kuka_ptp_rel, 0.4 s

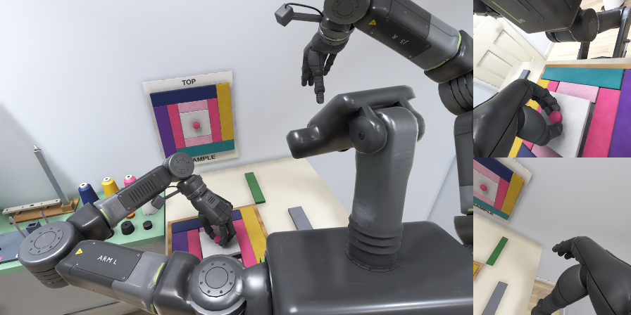R joints 145 12 -70 79 -88 112 -112, 437 -5 412, 0 -1 -100, 100 0 0, 96, tips 15 -12 123, 21 106 124, 4 106 125, -13 107 122, -28 104 102. L joints 105 75 -88 121 130 -85 -76, 331 251 55, -1 -2 -100, 52 85 -2, 17, tips 15 -30 124, 24 -61 125, 7 -62 125, -10 -42 56, -22 -41 51. Torso joints 152. Base. Camera -177 178 640, 84 1 -55, -3 -100 -7

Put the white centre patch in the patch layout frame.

L: PTP_REL {A1 -0.58, A2 -0.77, A3 -0.33, A4 -0.46, A5 -0.22, A6 -0.44, A7 -0.56}
L: GRIP(1.8)
